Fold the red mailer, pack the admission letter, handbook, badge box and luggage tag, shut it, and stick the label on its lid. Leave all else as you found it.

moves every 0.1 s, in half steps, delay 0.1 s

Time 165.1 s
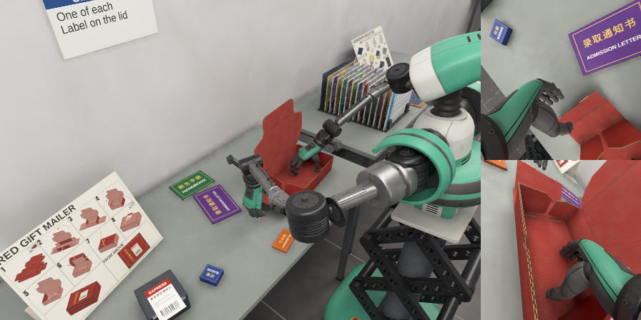C537 R559731533497600500402497479083t515497624i521595626m504596625r487596621l473594607e653641561 L507713470549571551549429551053t515488625i521422625m504420625r487421622l473419609e530644382

L510526519507500495500t500496500m500504500
L516526524t500496500
L518528526i500501500
L518528526t500491499i500505500m500503500
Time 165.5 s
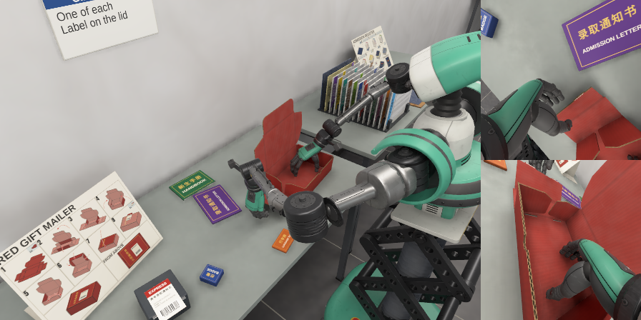C537 R559731533497600500402497479083t515497624i521595626m504596625r487596621l473594607e653641561 L510718474551567553547426548044t515484625i521425625m504425625r487424622l473422609e529646384

Rt506510501 L514522519t500498500i500501500m500501500
L507512511i500499500m500499500
Li500497500
Rt506511501 Lm500499500
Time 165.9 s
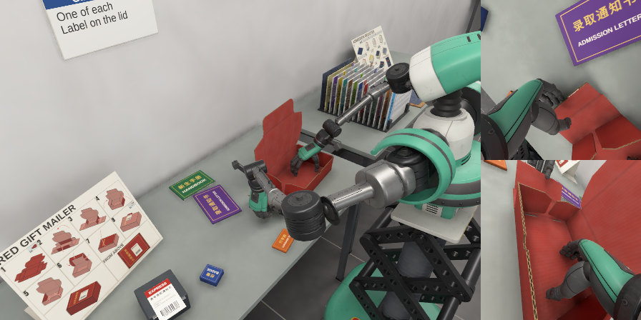C537 R559731533497600500402497479083t515497624i521595626m504596625r487596621l473595607e653641561 L512722477551567554547426548040t515480624i521426625m504425625r487424622l473422609e529648387

L498500502
hold
hold
L496502504
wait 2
Rt505511502
